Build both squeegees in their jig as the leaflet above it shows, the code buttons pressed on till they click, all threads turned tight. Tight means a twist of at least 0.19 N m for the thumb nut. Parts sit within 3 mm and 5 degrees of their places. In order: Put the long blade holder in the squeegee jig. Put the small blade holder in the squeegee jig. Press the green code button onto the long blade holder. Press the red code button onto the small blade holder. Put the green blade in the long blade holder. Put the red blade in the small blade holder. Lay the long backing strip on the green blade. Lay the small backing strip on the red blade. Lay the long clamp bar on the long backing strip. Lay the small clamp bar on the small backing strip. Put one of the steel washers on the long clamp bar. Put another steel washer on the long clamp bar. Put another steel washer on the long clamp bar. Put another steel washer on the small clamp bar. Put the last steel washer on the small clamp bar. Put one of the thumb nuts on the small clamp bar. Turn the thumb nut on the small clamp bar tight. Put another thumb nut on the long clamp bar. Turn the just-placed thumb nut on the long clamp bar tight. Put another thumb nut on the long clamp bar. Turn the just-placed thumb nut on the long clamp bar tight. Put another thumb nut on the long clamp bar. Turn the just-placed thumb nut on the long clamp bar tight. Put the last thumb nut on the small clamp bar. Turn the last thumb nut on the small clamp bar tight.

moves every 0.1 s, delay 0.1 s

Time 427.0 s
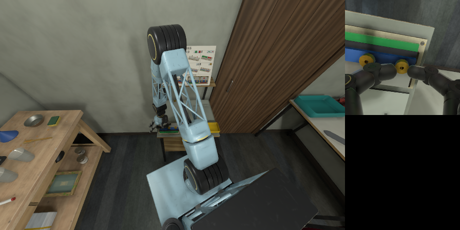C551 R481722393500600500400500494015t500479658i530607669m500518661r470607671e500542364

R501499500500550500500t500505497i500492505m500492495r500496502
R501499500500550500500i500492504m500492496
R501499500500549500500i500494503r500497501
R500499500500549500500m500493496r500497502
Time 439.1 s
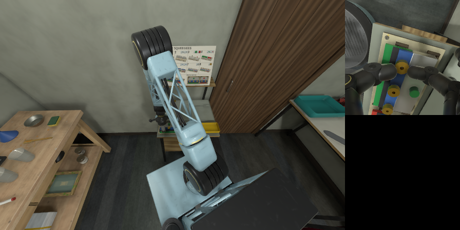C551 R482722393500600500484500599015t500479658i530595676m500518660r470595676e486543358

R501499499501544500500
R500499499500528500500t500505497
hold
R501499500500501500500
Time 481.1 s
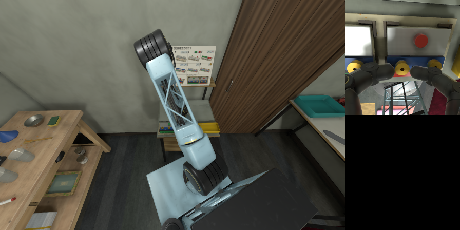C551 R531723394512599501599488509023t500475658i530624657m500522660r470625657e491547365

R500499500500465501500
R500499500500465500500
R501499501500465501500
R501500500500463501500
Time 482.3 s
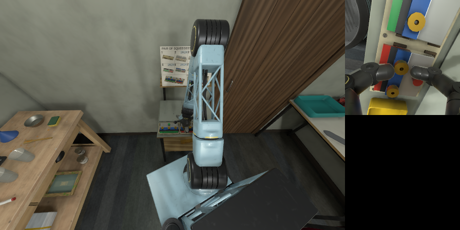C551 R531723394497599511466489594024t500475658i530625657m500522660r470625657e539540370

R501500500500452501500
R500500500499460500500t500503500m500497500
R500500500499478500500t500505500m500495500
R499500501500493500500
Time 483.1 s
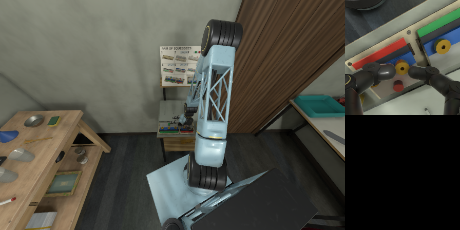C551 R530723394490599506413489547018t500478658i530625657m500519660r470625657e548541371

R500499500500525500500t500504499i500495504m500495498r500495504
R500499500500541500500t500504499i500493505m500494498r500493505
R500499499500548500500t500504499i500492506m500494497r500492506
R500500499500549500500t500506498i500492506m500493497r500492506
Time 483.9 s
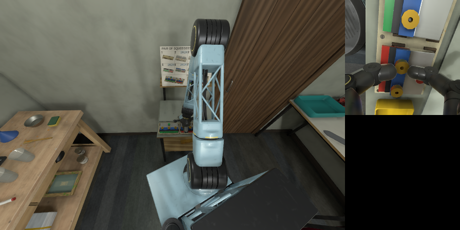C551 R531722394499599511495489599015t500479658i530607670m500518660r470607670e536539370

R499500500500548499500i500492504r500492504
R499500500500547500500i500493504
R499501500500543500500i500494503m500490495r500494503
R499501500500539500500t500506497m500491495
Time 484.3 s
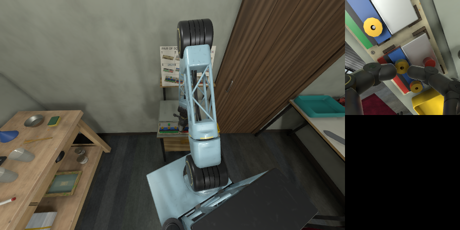C551 R531722394506599510552489585015t500479658i530600673m500517660r470600674e522540369

R499500501500537499500i500497501
R499500501500536499500i500498501m500492496r500498501
R499501501500536499500
R499501501500538499500
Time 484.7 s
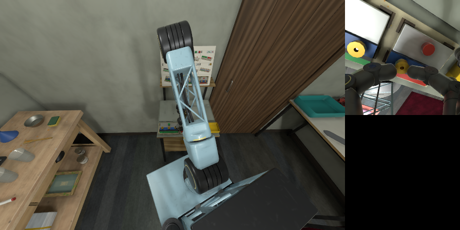C551 R531722394510599505589489543015t500479658i530596676m500517660r470596676e505542367

R499501501500541499500
R499500501500543499500
R500500501500544499500
R500501501500544499500
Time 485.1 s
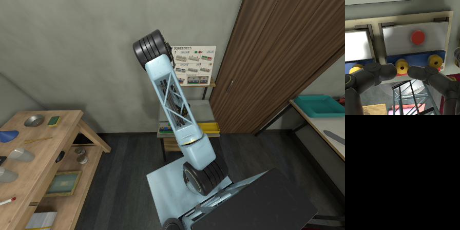C551 R531722394511599498598489481015t500479658i530595676m500518660r470595676e485549364

R500501500499545500500
R500500500500538500500e479518499
R501500500500521500500
hold
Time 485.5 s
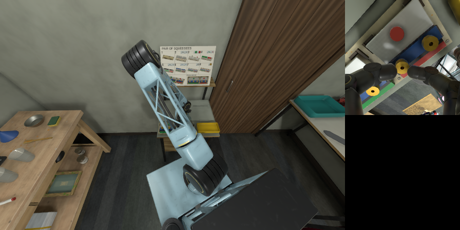C551 R531722394508599492573489433015t500479658i530595676m500518660r470595676e474557363

hold
hold
hold
Rt500503499m500495498
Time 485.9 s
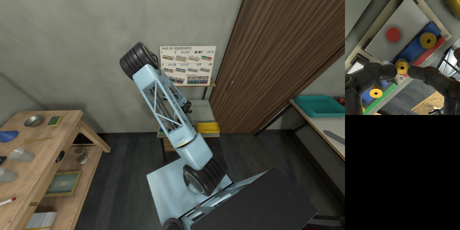C551 R531722394507599492565489425015t500479658i530595676m500518660r470595676e473558363

Rt500501500m500499500
Rt500499500m500501500
hold
Rt500498500m500502500
Rt500498500m500502500
Rt500496500m500504500
Rt500497500i500513493r500513493
Rt500498500i500519489r500517491
Ri500519488r500520488
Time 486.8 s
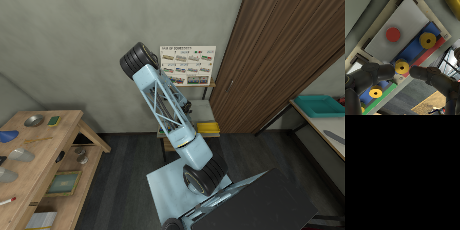C551 R531722394507599492566489425022t500476658i530597675m500522661r470597675e473558363

R500501500500492500500i500516489r500516489
R500501500500476500500i500512491r500513490
R501501500500462500500i500509493
R501500500500456500500r500505496
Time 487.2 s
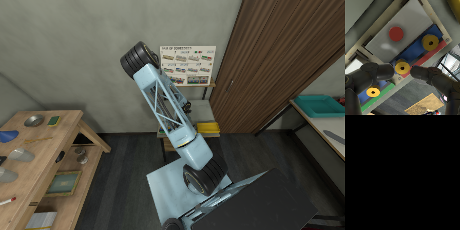C551 R531723394508599493576489436024t500475658i530620661m500523661r470620661e474557363

R501500500500456500500
R500499501501457500500r500501499
R500499500501458500500
R501499500500460500500r500501499
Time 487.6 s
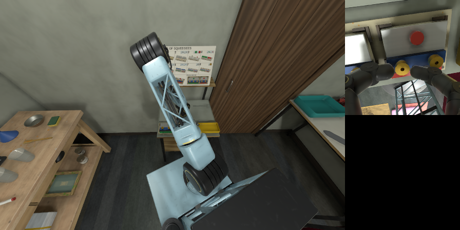C551 R531723394511599499599489493024t500475658i530624657m500523661r470624658e487549364

R500500500500463500500r500502498
R500500500500465501500
R501500500500465501500
R501499500500464501500
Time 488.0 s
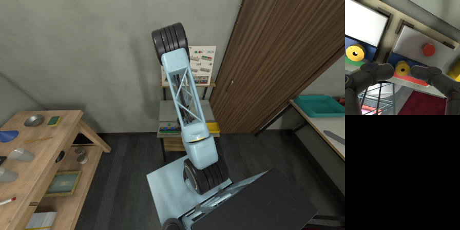C551 R531723394511599505588488546024t500475658i530624657m500523661r470623659e506542367

R500500500500462501500
R500500500500458501500
R501500500500454501500
R500499500500452501500
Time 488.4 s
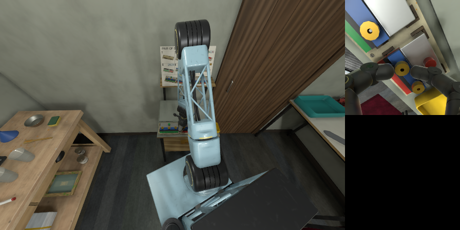C551 R531723394507599510550488586024t500475658i530624657m500523661r470623659e524540370

R500499500500452501500
R501500500500452501500
R501501500500452501500
R501500500500452500500
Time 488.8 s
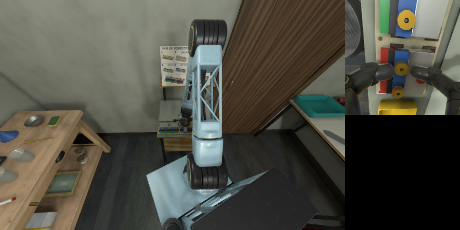C551 R531723395499599512483488598024t500475658i530624657m500523661r470623659e537540370

R500500500500453500500
R500500500499453500500
R501500500499460501500t500503500m500496500r500502498
R501500500500477501500t500505500m500494500
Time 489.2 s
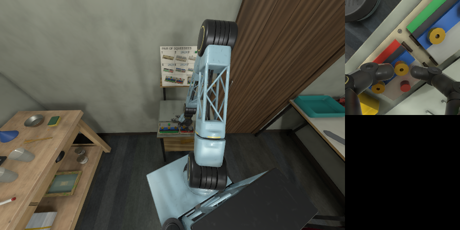C551 R530723394492599508424489564024t500475658i530624657m500523661r470623659e545540371

Rt500505500
Rt500504500m500499500
Rt500501498i500499501m500495497r500502498
Rt500502498i500496504m500494497r500499500
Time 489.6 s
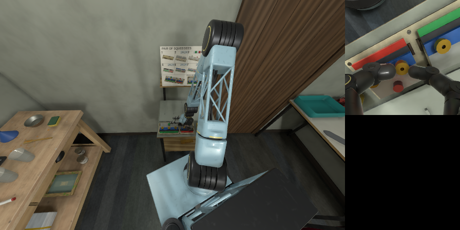C551 R531723394490599506413488547018t500478659i530624657m500519661r470622660e550541371

R499500500500507500500t500502498i500495504m500493497r500499501
R500500500500525500500r500499501
R500499500500541500500
R500499500500548499500i500502499m500495498
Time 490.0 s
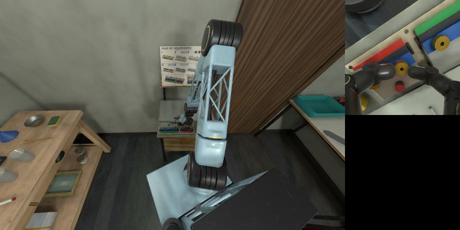C551 R530723394491599507421488560017t500477658i530617664m500518660r470619662e548540371

R500500499499549499500t500504498m500494497r500499501
R500500499500549500500t500505498i500502498m500493497r500498502
R500500500500548500500i500499501r500497502
R500500500500548499500t500505498i500495503m500492496r500496503
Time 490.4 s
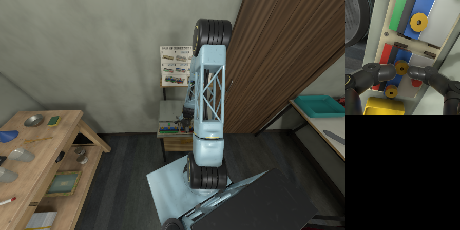C551 R531722394497599511478489597015t500478657i530617663m500517660r470618663e539539370

R499500500500548499500i500494504m500491496r500496503
R499500500500548499500t500506497i500494504m500490495r500493505
R500500500500546500500t500507497i500492505r500493505
R500500500500542500500t500506497i500492505r500493504
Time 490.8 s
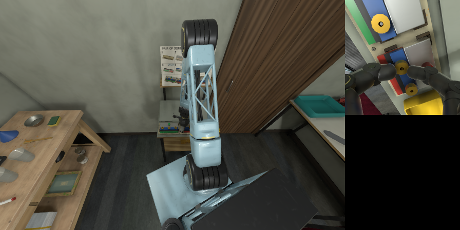C551 R531722394505599510545489588015t500478658i530612667m500517660r470613667e526539370

R500500500500538499500t500506498i500492505r500495503
R499500500500537499500i500492504m500491496r500495503
R499501500500537499500t500505498r500494503
R500501500500537499500i500495502m500492496
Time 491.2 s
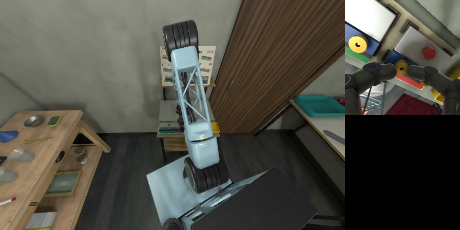C551 R531722394509599506583489555015t500478658i530603672m500517661r470606671e510541368

R500501500500538499500i500495502r500496502
R500501500500540499500t500504498m500493496r500495502
R500501500499542499500
R500501500499543499500r500496502
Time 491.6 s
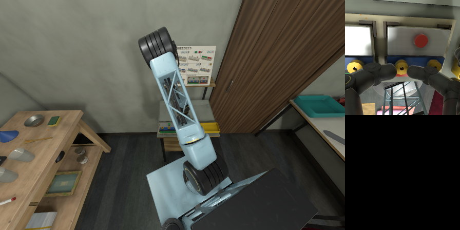C551 R531722394511599500599489495015t500478658i530596676m500517661r470599674e490547365

R500501500500544499500r500497501
R500501500500545499500e472521498
R500500500500536499500
R500500500500518500500
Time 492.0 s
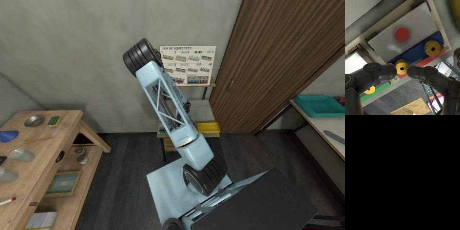C551 R531722394509599494582489443015t500479658i530595676m500517661r470595676e475556363

R501500500500505500500
hold
Rt500502499i500501500m500494497r500502499
Ri500506497m500495497r500507497
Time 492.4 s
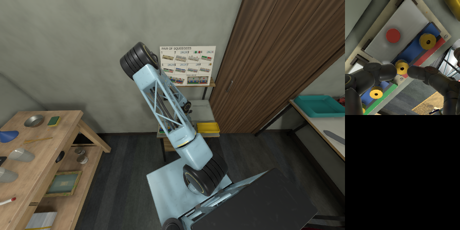C551 R531723394507599492565489425015t500479658i530595676m500518661r470594676e473558363

Rt500501500i500503499m500498499r500503499
Rt500501500i500498501m500500501r500498501
Rt500499500m500501500
Ri500497501
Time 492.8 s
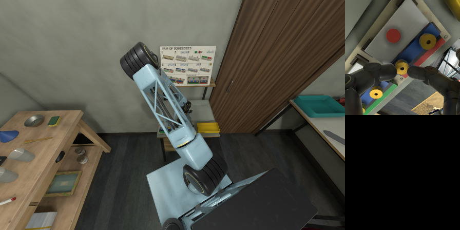C551 R531723394507599492565489425015t500479658i530597675m500518661r470596675e473558363

Rt500498500m500502500
Rt500497500i500507497m500504500r500506497
Rt500497500i500518490m500505499r500516491
Ri500520488m500503499r500517491
Ri500516489r500516490
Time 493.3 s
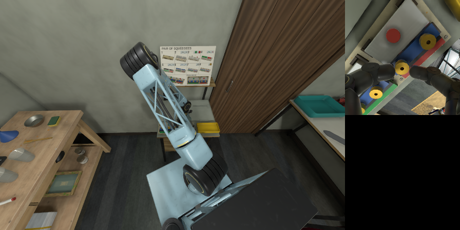C551 R531723394508599492565489425022t500476658i530606671m500522661r470604671e473558363

Ri500513490r500514490
R500501500500490500500i500509493r500512491
R500501500500473500500i500506495r500509493
R500501500500461500500i500504497
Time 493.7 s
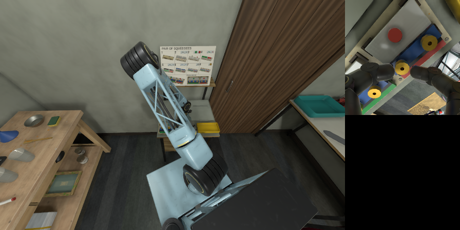C551 R531723394508599492572489432024t500475658i530622659m500522660r470622659e474558363

R500500499500456500500e523482501
R501500499500456500500
R500499500500457501500
R500499500500458501500
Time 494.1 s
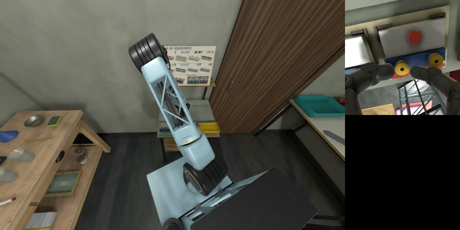C551 R531723394512599498598488487024t500475658i530625657m500522660r470624658e483551364

R501500500500461500500
R501500500500464500500
R500500500500465501500
R500500500500465501500
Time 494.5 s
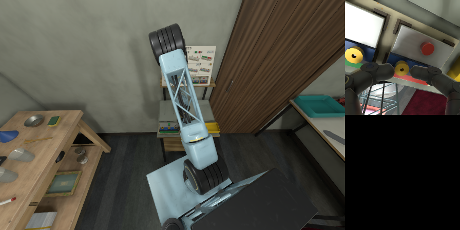C551 R531723394511599504590488541024t500475658i530625657m500522660r470624658e501544367

R501499500500464501500
R500499500500461501500
R500500500500457501500
R501500500500454501500
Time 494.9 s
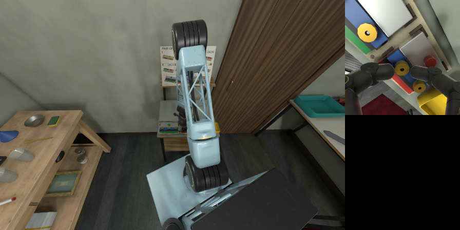C551 R531723394507599509556488582024t500475658i530625657m500522660r470624658e520540369

R500500500500452501500
R500499501500452501500
R501500500500452501500
R501500500500452501500
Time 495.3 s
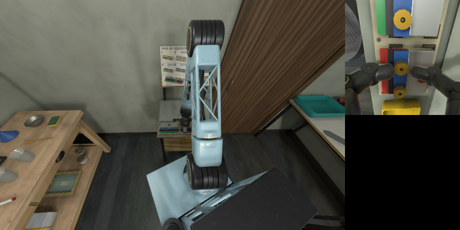C551 R531723395500599511490489599024t500475658i530625657m500522660r470624658e533540370

R500500500500453501500
R501500500500453501500
R500500500499452500500
R501500500499461500500t500503500m500497500
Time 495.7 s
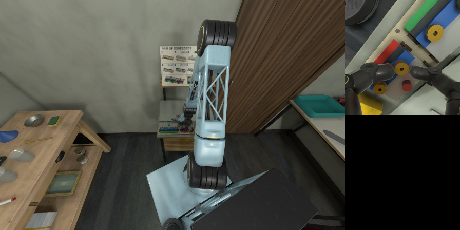C551 R531723394492599508429489569024t500475658i530625657m500522660r470624658e544540371

R500500500500480500500t500505500m500495500
R500500500500495501500t500505500m500495500
Rt500499500m500499500
Rt500502498i500498502m500496497r500499500
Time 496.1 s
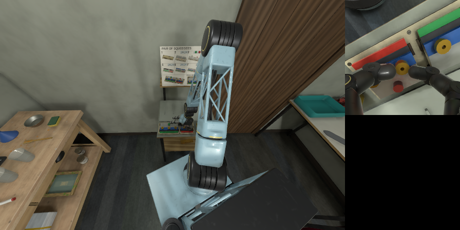C551 R531723394490599506413489547018t500478658i530625657m500519661r470624658e549541371

Ri500494505r500497502
R500500500500509500500t500503499i500494505m500495498r500497503
R500499500500527500500t500503499i500494505m500495498r500499501
R500499500500542500500t500504499i500493505m500494498r500500499
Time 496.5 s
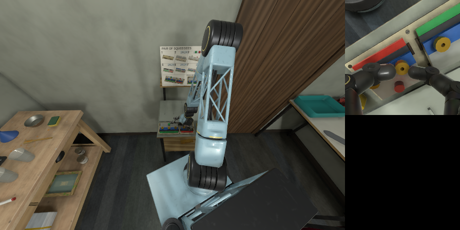C551 R530723394490599506418488555017t500478658i530619661m500519660r470617663e549541371

R500499500500548499500t500504498i500493505m500493497r500499501
R500500499500549499500t500505498i500494505m500492497r500498501
R499500500500548499500t500506497i500493505m500491496r500499500
R499500500500548500500i500495503m500490495r500499500
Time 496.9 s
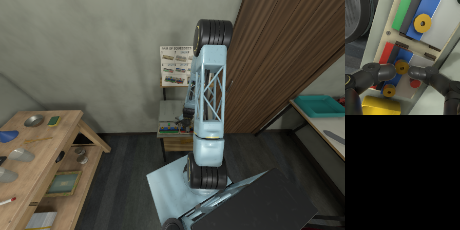C551 R531723394496599510463489592017t500478658i530613666m500518660r470614666e540540371

R499500500500548500500t500507497i500499501r500501499
R499500500500549499500i500497501m500489494r500502498
R499500500500549499500t500508496i500496502m500488494r500502498
R499500501500546499500i500497502r500502499
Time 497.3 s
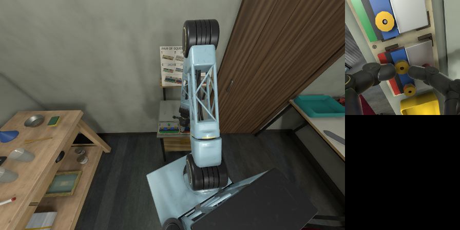C551 R531723394503599510531489595017t500478658i530609669m500518660r470608670e529540370

R499500501500542500500i500493504r500502498
R499500501500538500500
R499500501500537499500i500496502r500502499
R499500501500537499500i500497501m500489494
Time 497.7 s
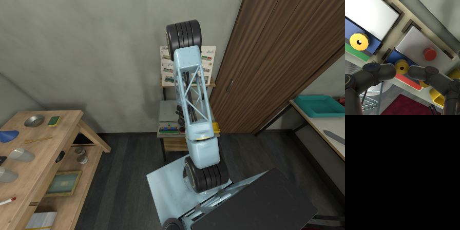C551 R531723394509599506584490554017t500478658i530600674m500518660r470604673e514541369

R499500501500538499500
R500500501500539499500i500497501
R500500501500541499500i500496502
R499500501500542499500
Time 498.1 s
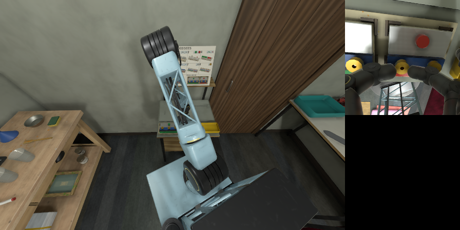C551 R531723394511599500599489501017t500478658i530597675m500518661r470606671e494546365

R500500501500543499500t500507497m500489494
R500500501500544499500e464523495
R500500500500545499500
R500500500500535500500
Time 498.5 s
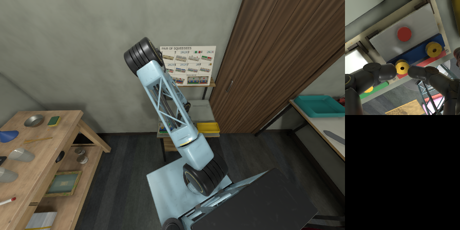C551 R531723394509599494581489442016t500479658i530595677m500519661r470607671e478554363

R500500500499517500500t500506497
hold
Rm500490494
hold
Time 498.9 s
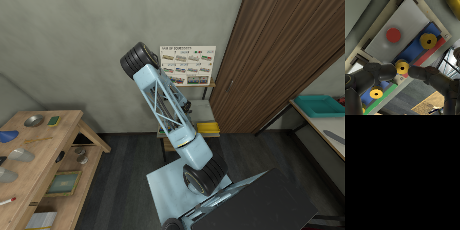C551 R531723394507599491565489425016t500479658i530595677m500519661r470607671e473558363

Rt500505497
Rt500503499m500495498r500501500
Rt500499500m500500501
Rm500501500
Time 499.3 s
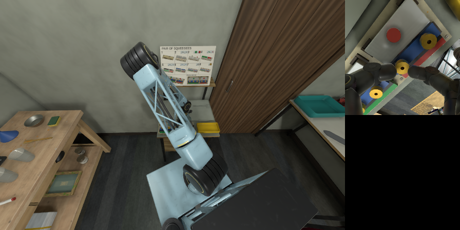C551 R531723394507599491566489425016t500479658i530595677m500519661r470607671e473558363

Rr500500501
Rt500498500m500502500r500500501
Rt500498500m500503500r500499501
Rt500497500i500502499m500504500r500501499
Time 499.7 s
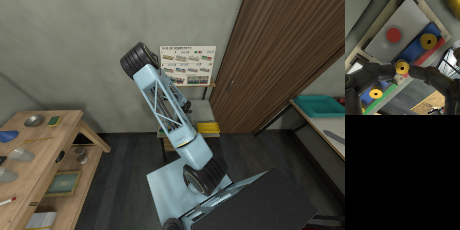C551 R531723394507599491566488425019t500477658i530595677m500520661r470606672e473558363

Rt500498500i500516491m500503499r500510493
Ri500519489m500501499r500514490
Ri500519488r500514489
R501501500500489500500i500515489r500507494
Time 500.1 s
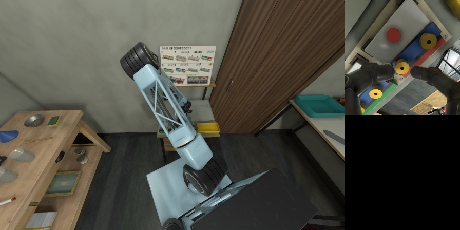C551 R531723394507599491566488425024t500475658i530610668m500523660r470616664e473558363

R501501500501472500500i500511491r500505496
R501501500501460500500i500508494r500505496
R500500500500456500500r500508493e523483501
R500500499500456500500r500505496
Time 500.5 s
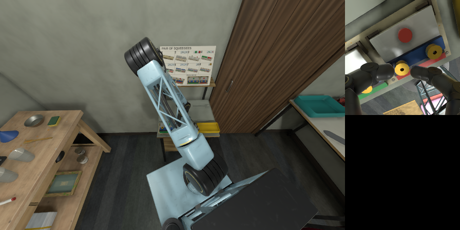C551 R531723394510599495590489458024t500475658i530624658m500523660r470621660e478554363

R500500500500457500500
R501499500500459501500
R500499500500461501500
R500499500501464501500i500500499
